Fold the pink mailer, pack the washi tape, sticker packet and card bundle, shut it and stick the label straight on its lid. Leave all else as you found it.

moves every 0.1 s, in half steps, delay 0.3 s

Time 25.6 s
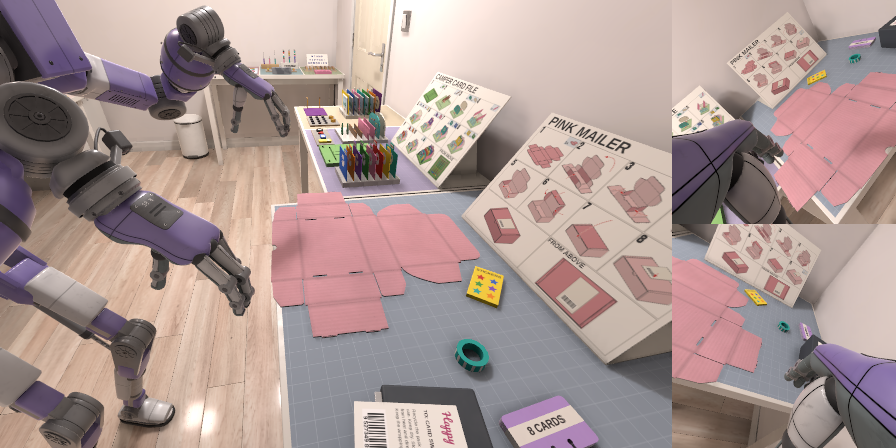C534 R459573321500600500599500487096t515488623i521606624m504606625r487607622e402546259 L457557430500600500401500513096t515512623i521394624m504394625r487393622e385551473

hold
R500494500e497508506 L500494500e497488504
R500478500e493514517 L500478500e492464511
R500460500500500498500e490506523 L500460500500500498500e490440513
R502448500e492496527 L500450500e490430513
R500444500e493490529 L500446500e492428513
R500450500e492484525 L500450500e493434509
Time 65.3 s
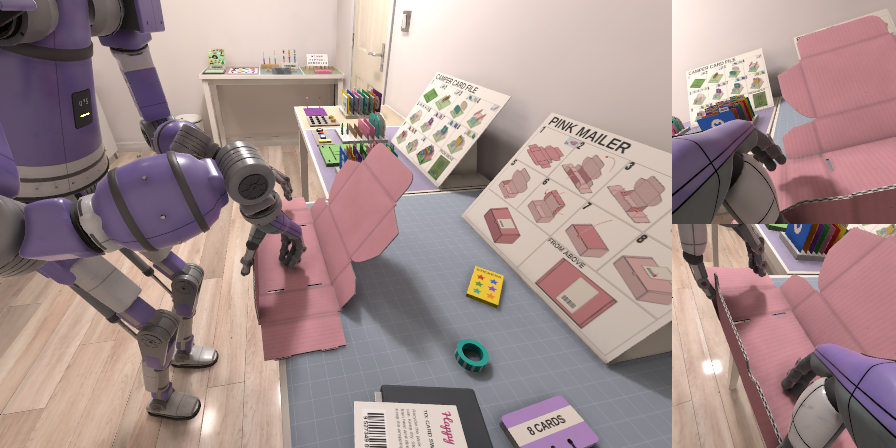C534 R470601364473595484562530573077t516499624i521592625m504590624r488588622e405554320 L465599417535591478412524458079t514501624i521407625m504407625r487406621e378575475

L542500461496510526500e587488486
L533502455497512523500t502498500e580484483
L519500450495510515500t503498500e560486484
L509500451494506508500e535492482
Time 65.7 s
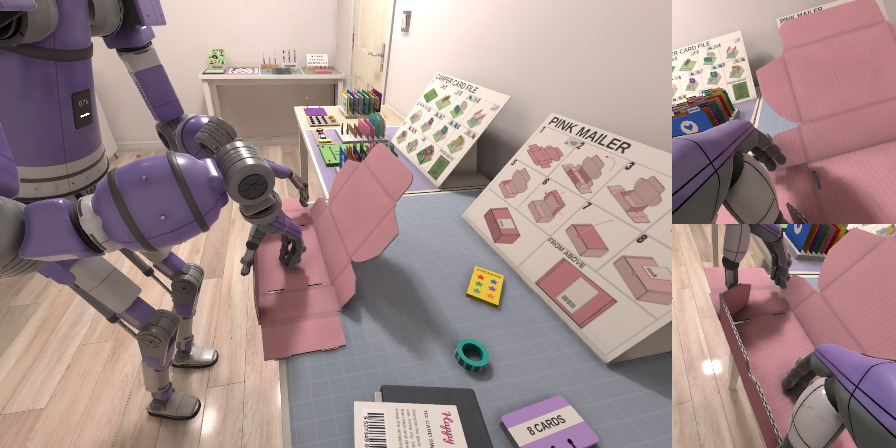C534 R470601364473595484562530573077t516499624i521592625m504590624r488588622e405554320 L474599411519594473407509465078t514500625i521407625m504407625r487406621e394574472

L503502469495502503500
hold
hold
Lt502501500
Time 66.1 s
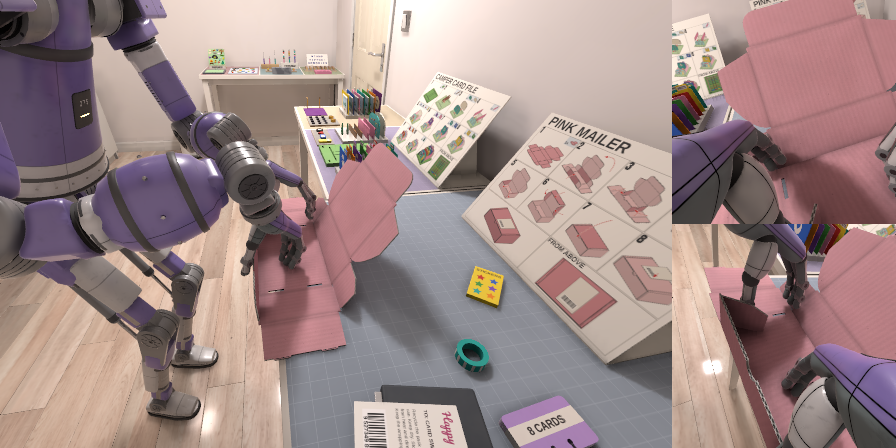C534 R470601364473595484562530573077t516499624i521592625m504590624r488588622e405554320 L476599402510595469405500470076t515498624i521407625m504407625r487406621e403572468

hold
Lt502502500
hold
L503502497
Lt501502500
hold
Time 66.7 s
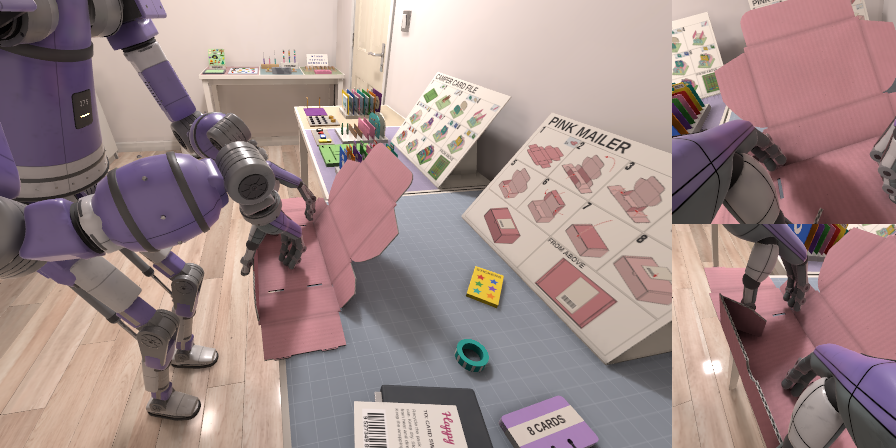C534 R470601364473595484562530573077t516499624i521592625m504590624r488588622e405554320 L476599402510594469405500469076t516498625i521407625m504407625r487406621e403572468

L502502500
hold
L497500521509502502500t500502500
L489496558521504503500
L487494587524506505500
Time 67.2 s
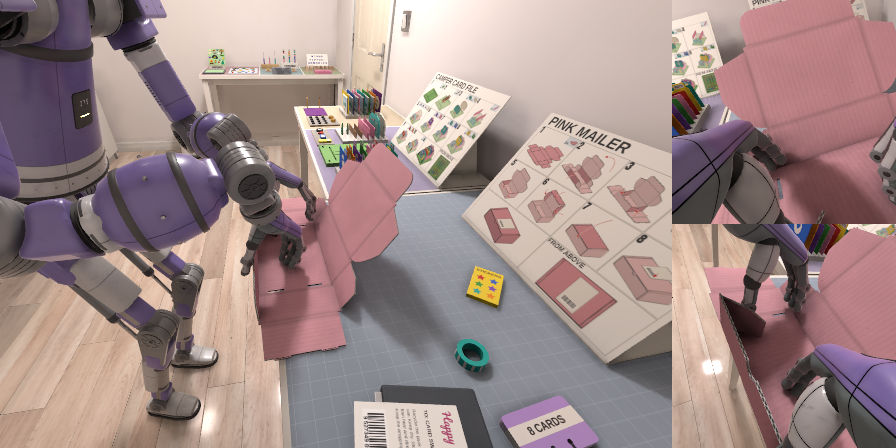C534 R470601364473595484562530573077t516499624i521592625m504590624r488588622e405554320 L477599402510594469405500469077t516499625i521407625m504407625r487406621e403572468

L488496599516504509500t499499500e494488573
L509500592507504513500e506482568
L547502569500504516500e528478541
L565502534497502515500e546478506
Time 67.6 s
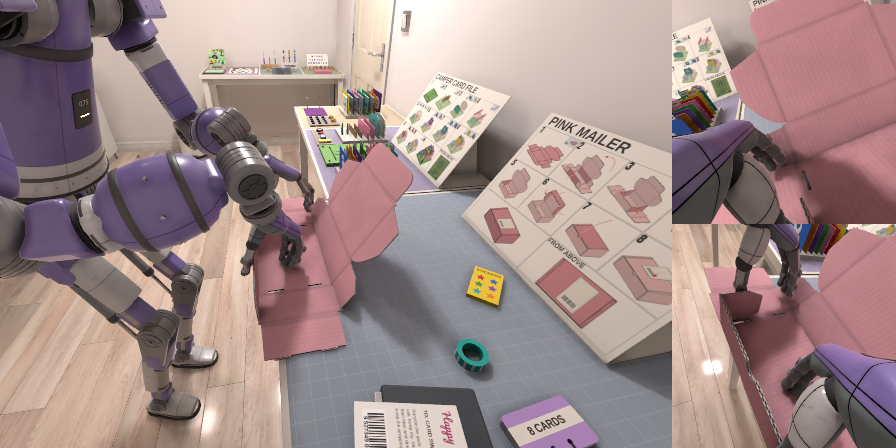C534 R470601364473595484562530573078t516499624i521592625m505590624r488588622e405554320 L474598416507598481404501472079t516501625i521407625m504407625r487406621e402571479

L561500490498502511500
L537502463
L501502452500500498500
L471502462501498494500
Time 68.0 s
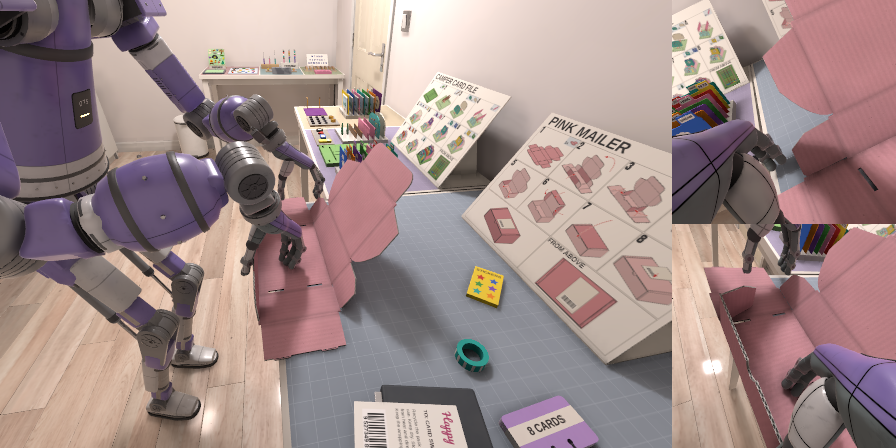C534 R470601364473595484562530573077t516499624i521592625m505590624r488588622e405554320 L483599428496598481404491475078t515500625i521407625m504407625r487406621e410566482

L453502476503498493500
L448500481503498493500
L448502479503498493500
L458504471500500492500
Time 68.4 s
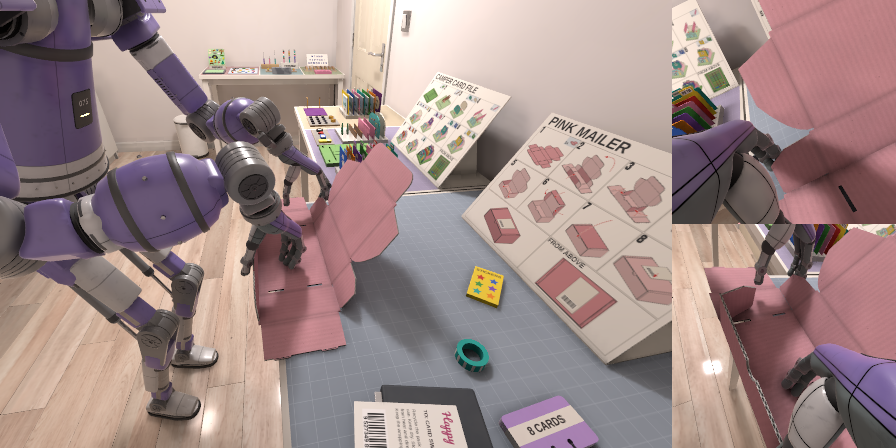C534 R470601364473595484562530573077t516499624i521592625m505590624r488588622e405554320 L481598420498598481404493474079t515500625i521406625m504407625r487406621e408568477

L474504461496500493500i501502500e487508487
L493502450493500496500i501503500
L511502448491500498500
L516502447491500498500
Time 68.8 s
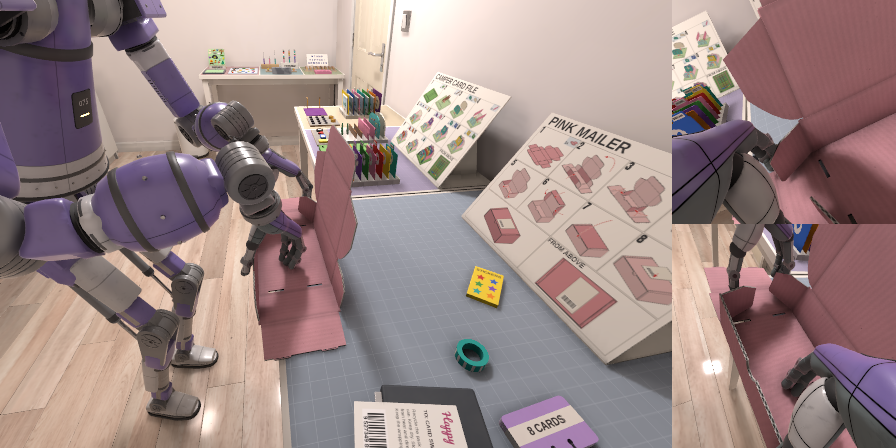C534 R470601364473595484562530573077t516499624i521592625m505590624r488588622e405554320 L471599415504598482404499473079t515500625i520406625m504407625r487406621e402571476

L514502447491500498500
L515502449491500498500t502500500i501500501
L515502449491500498500t504500500
L506502482493500497500
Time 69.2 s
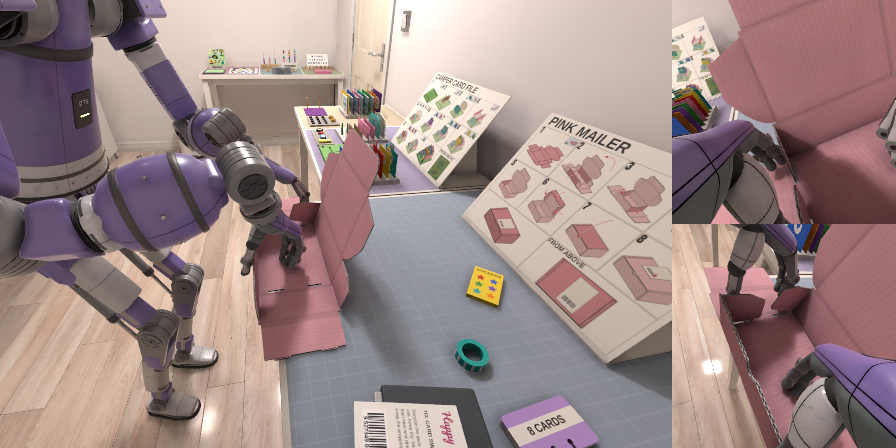C534 R470601364473595484562530573077t516499624i521592625m504590624r488588622e405554320 L473599404507597476404500473077t512499624i521408625m504407625r487406621e403572468

L492500543i500499500e485502549
L481498587498502499500t501502499e471500587
L478498602497502497500e460496600
L482498588492504492500t499507500i500494499m500494500r500494500
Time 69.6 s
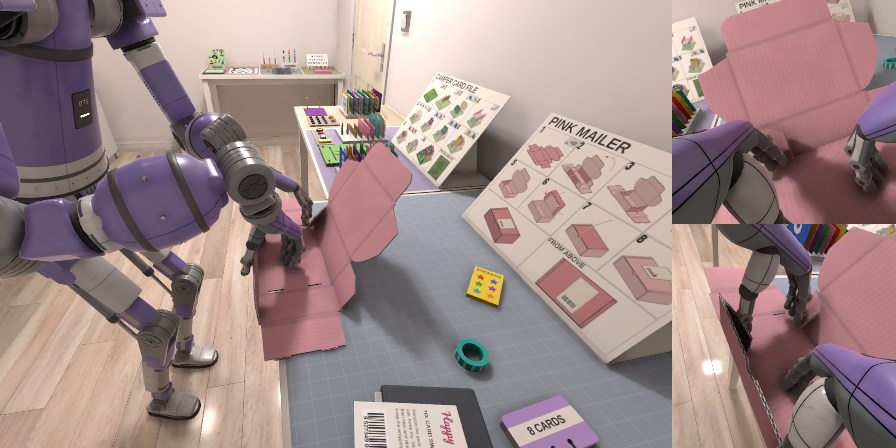C534 R470601364473595484562530573078t516499624i521592625m505590624r488588622e405554320 L474599398508595471404500473075t516498625i522408626m504407625r487406621e403572468

L484496572486510483500t499510500i500491500m500489500r500489500
L486494557482514475500t499514497i500485496m500485498r500488498
L487494542482514473500r500490498
L490494535480514474500
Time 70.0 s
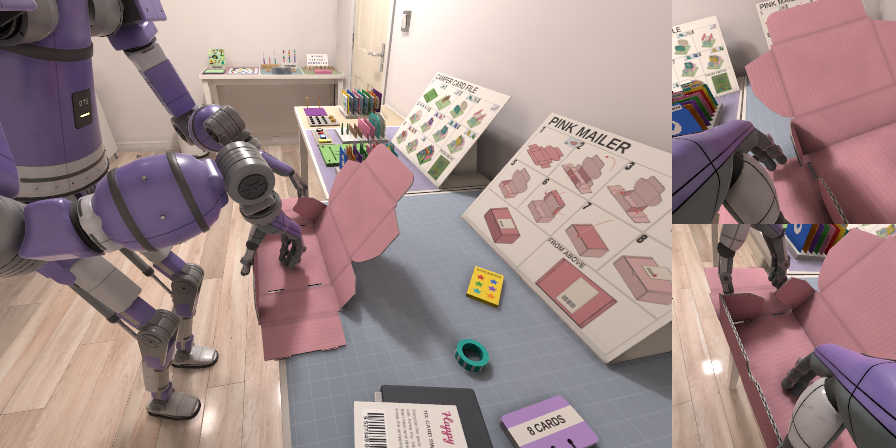C534 R470601364473595484562530573078t516499624i521592625m505590624r488588622e405554320 L470598418513593466403504476085t515504624i521404626m504403625r487402622e392570490

L491494531480514474500m500498500
L493496530480514474500
L492496528480514474500
L492496528480514474500
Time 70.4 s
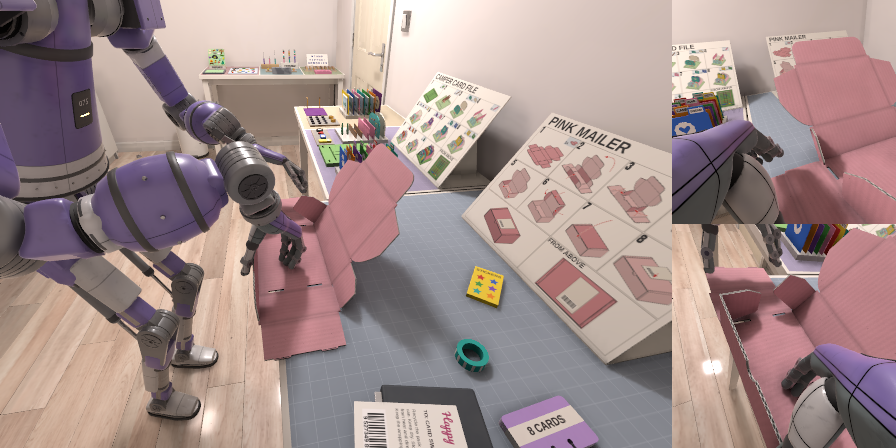C534 R470601364473595484562530573078t516499624i521592625m505590624r488588622e405554320 L467595427525583450403520485096t515515621i521395624m504391623r487390620e380563505

L492496528480514474500
L492496528480514474500
L492496528480514474500
L492496528480514474500
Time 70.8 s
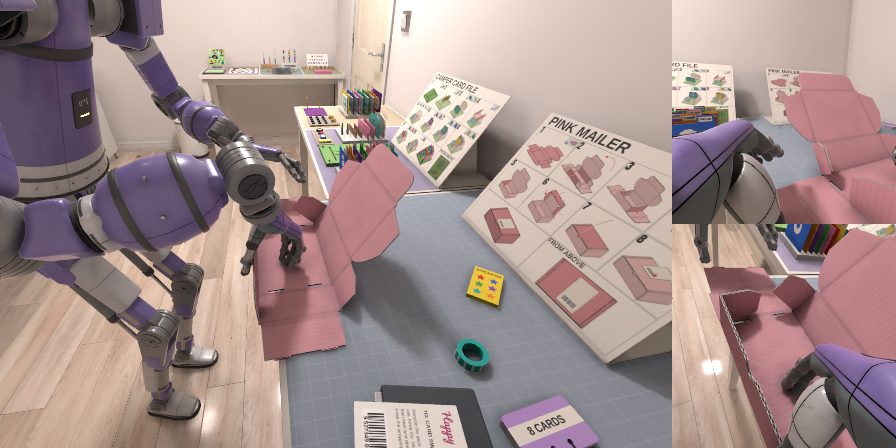C534 R470601364473595484562530573078t516499624i521592625m505590624r488588622e405554320 L465594433534568436408537490096t515516621i521395624m504390624r487390620e369560510

L494496526480514476500
L495498522483510481500e486514475
L498500509491504490500
hold
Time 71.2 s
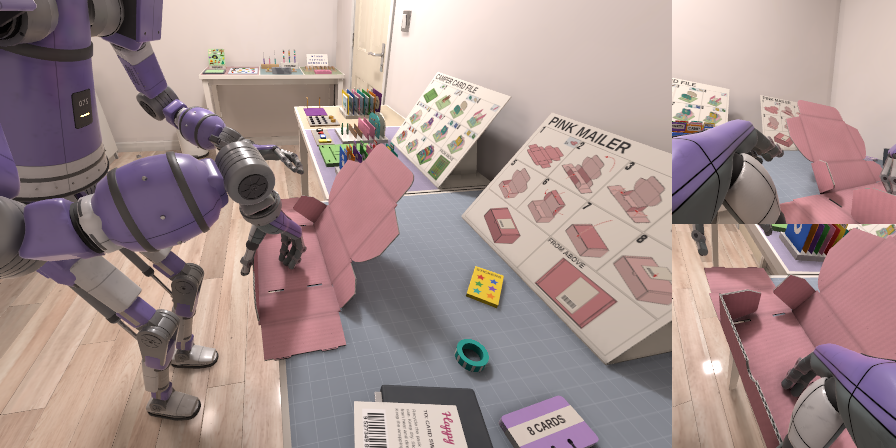C534 R470601364473595484562530573078t516499624i521592625m505590624r488588622e405554320 L463592439538551423416553493096t515516621i521395624m504390624r487390620e362561505

hold
L504500499
hold
hold
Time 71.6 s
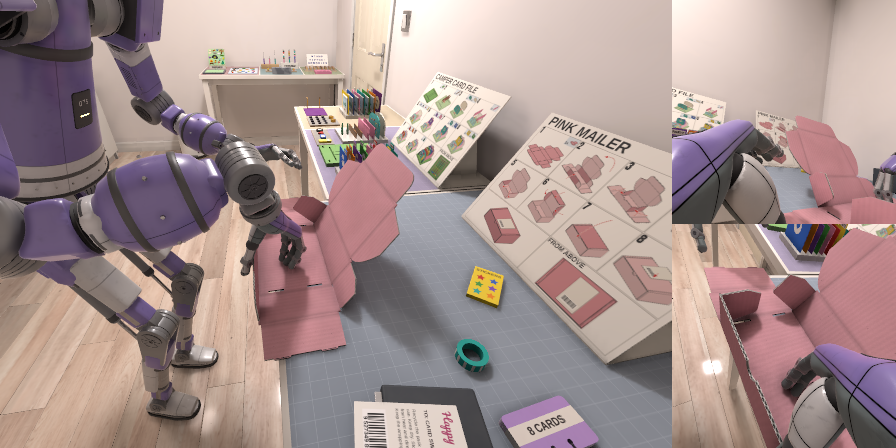C534 R470601364473595484562530573078t516499624i521592625m504590624r488588622e405554320 L463591441539543419419559493096t515516621i521395624m504390624r487390620e360563503

L501500498
hold
L502500500
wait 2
L503526497
L503550495
L504554489
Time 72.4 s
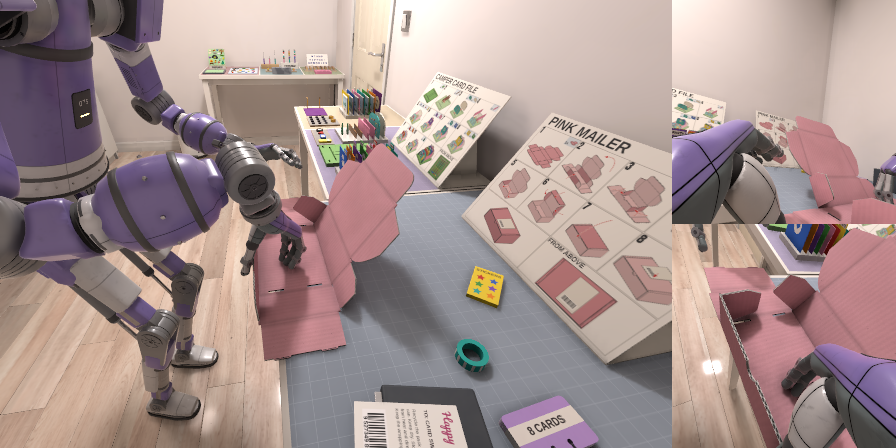C534 R470601364473595484562530573078t516499624i521592625m505590624r488588622e405554320 L463591441539543419419559492096t515516621i521395624m504390624r487390620e360563503

L506544480
L509526467
L513506458500500502500
L515482466497502503500
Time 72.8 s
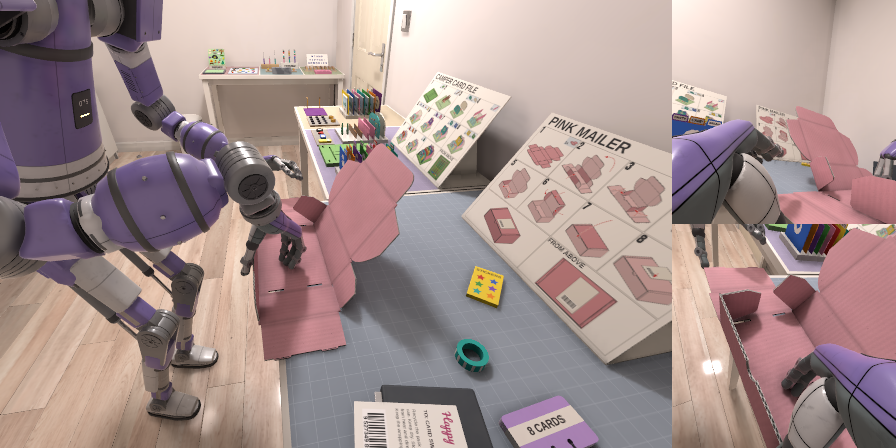C534 R470601364473595484562530573078t516499624i521592625m505590624r488588622e405554320 L463601439539543419419559492096t515516621i521395624m504390624r487390620e362567497

L515464478493504506500
L522458487486508511500
L529458491477512516500
L539468493476512520500
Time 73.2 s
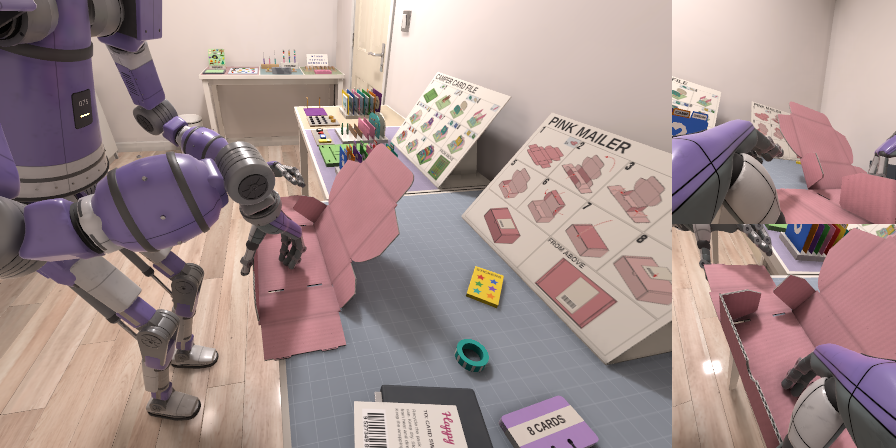C534 R470601364473595484562530573078t516499624i521592625m504590624r488588622e405554320 L466598432537542417418557492096t514516621i521395624m504390624r487390620e366568496

L549478491477512524500t501499501
L553484490480510527500
L555486491484508526500t502498501
L559490490488506527500t502497501
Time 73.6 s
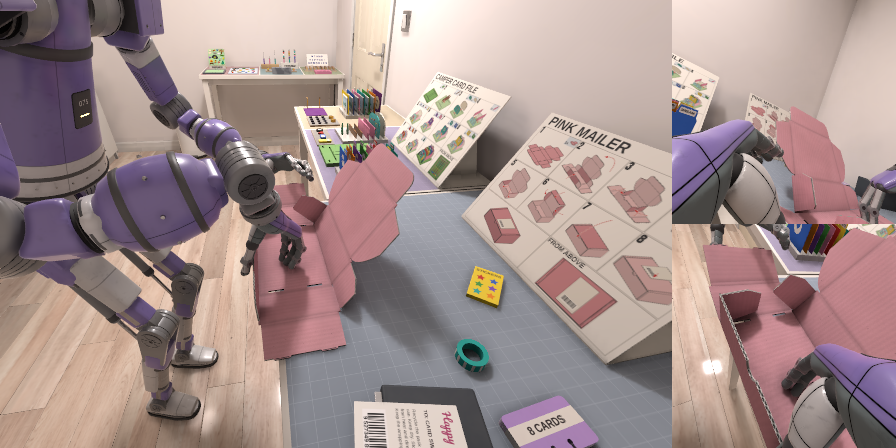C534 R470601364473595484562530573078t516499624i521592625m504590624r488588622e405554320 L473591429523531408410543491096t514517621i521395624m504390624r487390620e379565503

L563492489490506527500t502496501
L561492488492506527500t502496501
L560492484494506528500
L553492473498506527500t502498501
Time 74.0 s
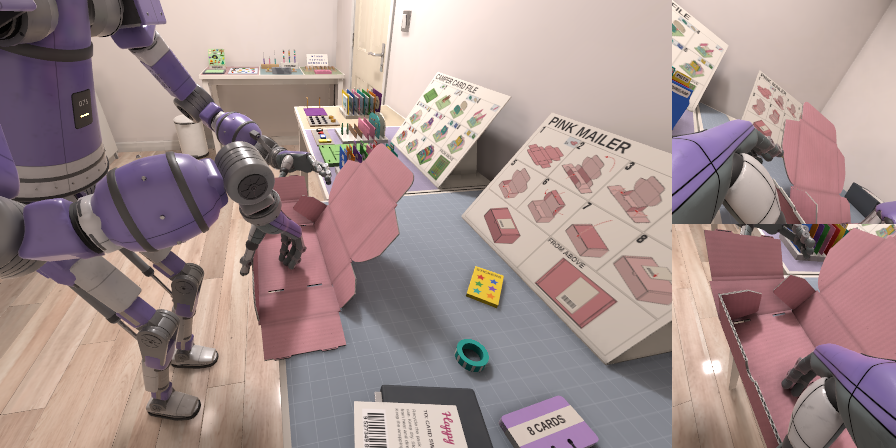C534 R470601364473595484562530573078t517498624i521592625m504590624r488588622e405554320 L485588427512525404403523493096t514516621i521395624m504390624r487390620e396560507

L544488461500508525500
L525488455501508520500
L504490454502508516500
L482494457502510510500
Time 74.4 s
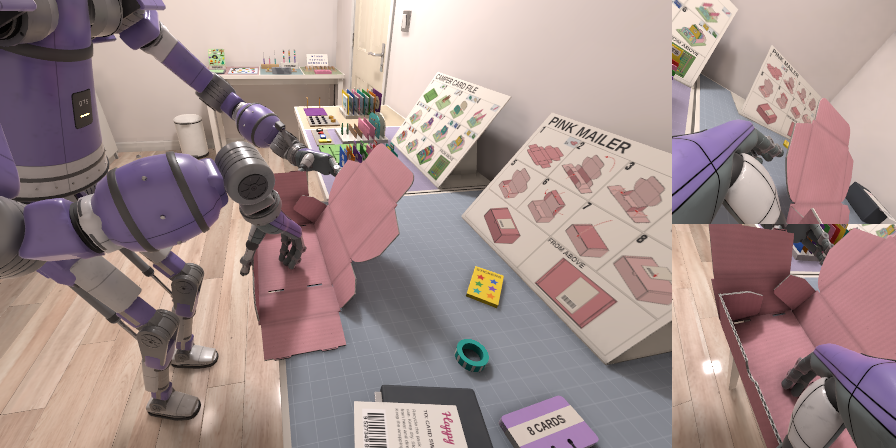C534 R470601364473595484562530573078t517498624i521592625m504590624r488588622e405554320 L495585422502523403400503499096t515515621i521394624m504390624r487390620e413551507

L467494456501510504500i500496498
L458498460500506502500t501501499i500495497
L452500462500504502500i500494496
L453500466i500494496
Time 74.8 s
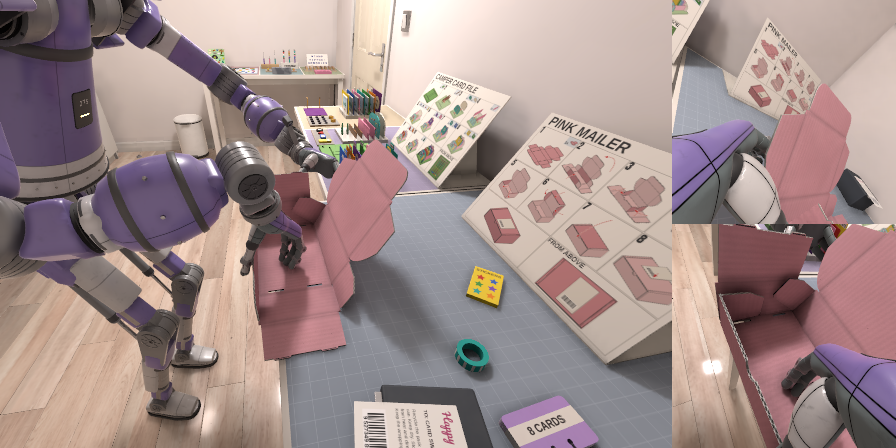C534 R470601364473595484562530573078t517498624i521592625m504590624r488588622e405554320 L492583412493523403400495506096t516513622i521394624m504390624r487390620e419547506

L455502465500502500500t500502500i500494496
L471504462496502499500i500494495
L488508458491500498500i501493495
L503520458487498497500i501497497
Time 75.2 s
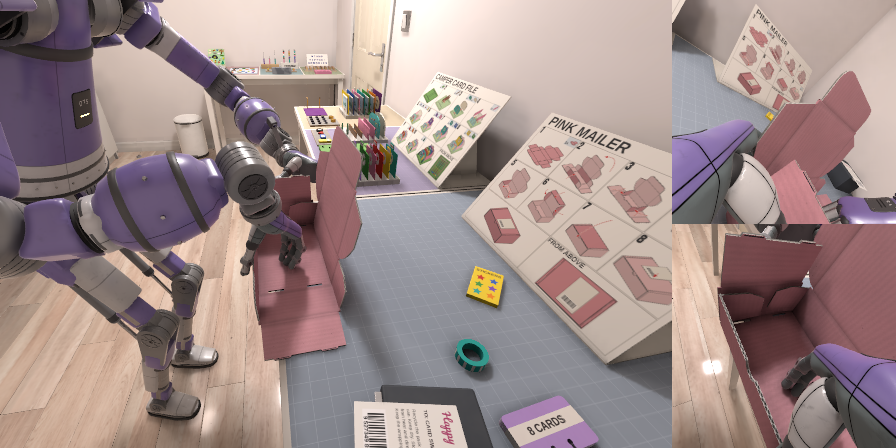C534 R470601364473595484562530573078t516498624i521592625m504590624r488588622e405554320 L481583405491523403401494508096t516515621i521391623m504390624r487390620e415550507

L507532459487496497500t499500500i500502502
L506538466498496500500t498499500i500505504
L504540474509500504500t497499500
L502528483511500504500t496498500i500503501
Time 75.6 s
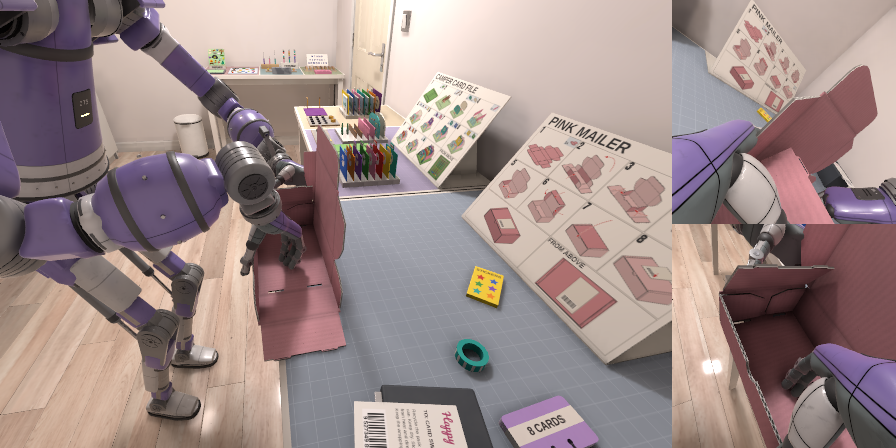C534 R470601364473595484562530573078t516498624i521592625m504589624r488588622e405554320 L481586398492515401400496507096t518517621i521386619m504390624r487390620e412559498

L502514491t494498500
hold
Lt494498500
Lt494498500
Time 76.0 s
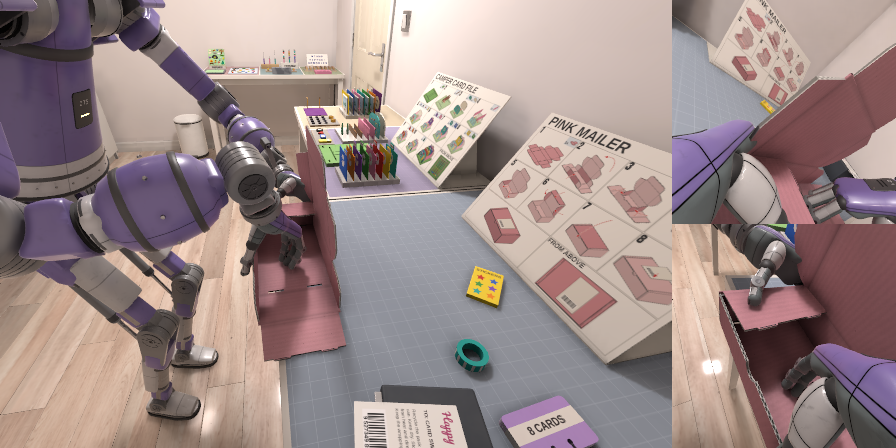C534 R470601364473595484562530573078t516498624i521592625m504589624r488588622e405554320 L481591395492520402400493507096t518516621i521391623m504390624r487390620e414559496

Lt494498500
Lt494498500
Lt494498500
hold
